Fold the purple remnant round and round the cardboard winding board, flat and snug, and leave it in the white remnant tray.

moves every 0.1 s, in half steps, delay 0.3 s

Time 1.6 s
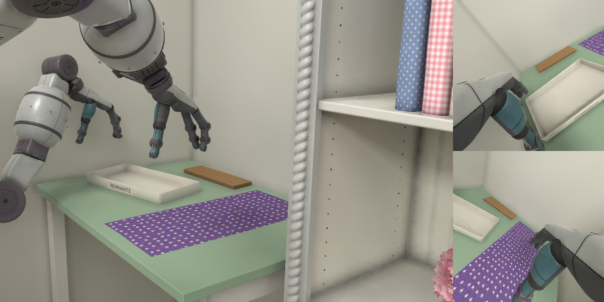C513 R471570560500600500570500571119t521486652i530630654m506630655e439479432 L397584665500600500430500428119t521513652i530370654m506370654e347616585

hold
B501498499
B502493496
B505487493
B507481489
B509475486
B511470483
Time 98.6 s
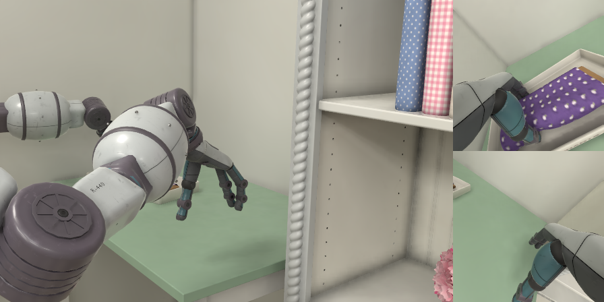C513 R491595523500600500579500561119t521486652i530630654m505630654e446563395 L423617661500600500438500421091t521496654i530385656m506384655e307556583

Li500501500
hold
hold
hold
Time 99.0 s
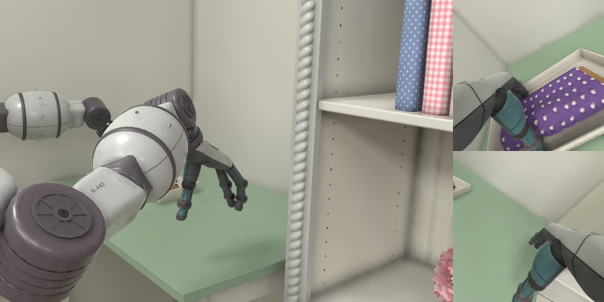C513 R491595523500600500579500561119t521486652i530630654m505630654e446563395 L423617661500600500438500421112t521509653i530376655m506376654e307556583

L500486500
L500468500e494484511
L500452500
L499444499
L503438494
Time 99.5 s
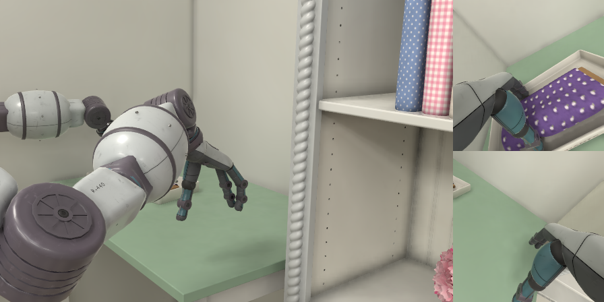C513 R491595523500600500579500562119t521486652i530630654m505630654e446563395 L423615661500600500438500421110t521508654i530377654m506377655e307555583

L505438487
L512446465
L520452442
L525460426
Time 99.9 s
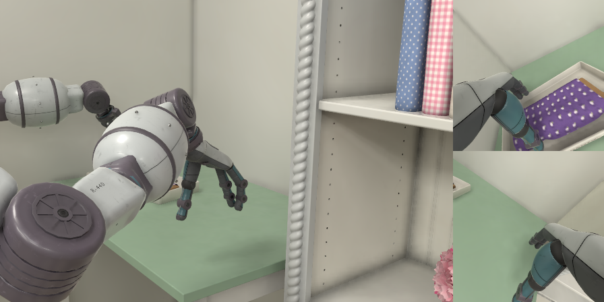C513 R491595523500600500579500562119t521486652i530630654m505630654e446563395 L423603660501600501438501421110t521508654i530377654m506377655e305551586

L527464419e499498501
L528468418e504498502
L525468423
L519478440
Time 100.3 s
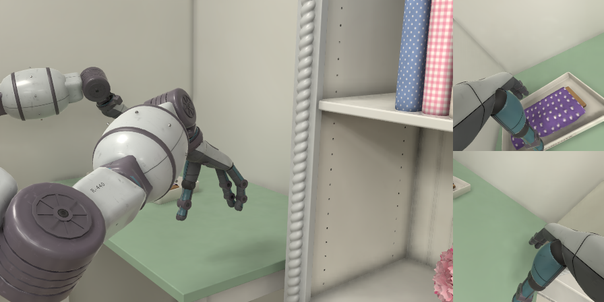C513 R491595523500600500579500561119t521486652i530630654m505630654e446563395 L427593647501600501438501421110t521508654i530377654m506377655e303550586

L513484461
L508492482
L503498494
hold
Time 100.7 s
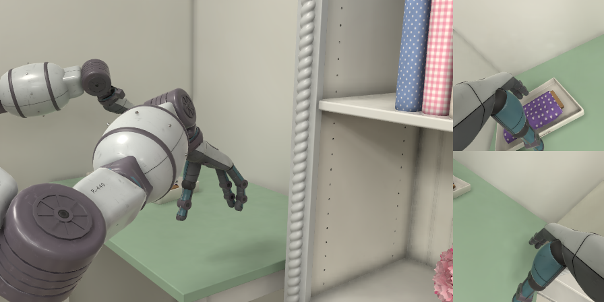C513 R491595523500600500579500561119t521486652i530630654m505630654e446563395 L432586633501600501438501421110t521508654i530377654m506377655e304551586

hold
hold
hold
hold
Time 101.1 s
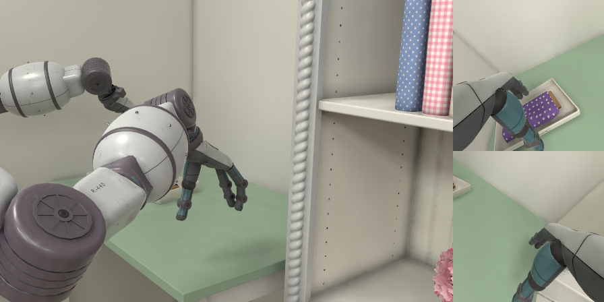C513 R491595523500600500579500561119t521486652i530630654m505630654e446563395 L433586631500600500438501421110t521508654i530377654m506377655e304551586

hold
hold
hold
hold
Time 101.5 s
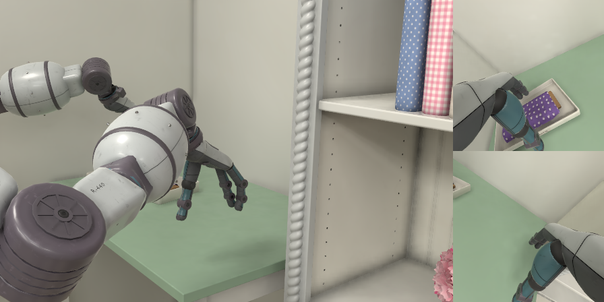C513 R491595523500600500579500561119t521486652i530630654m505630654e446563395 L433586631500600500438501421110t521508654i530377654m506377655e304551586

hold
hold
hold
hold
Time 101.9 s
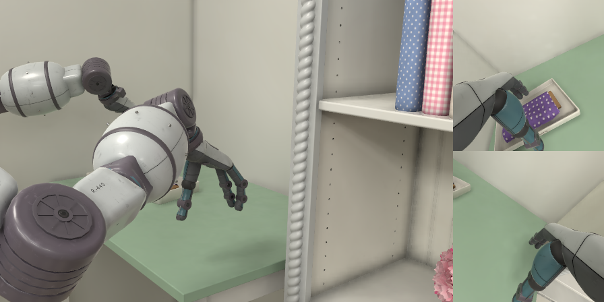C513 R491595523500600500579500561119t521486652i530630654m505630654e446563395 L433586631500600500438501421110t521508654i530377654m506377655e304551586

done
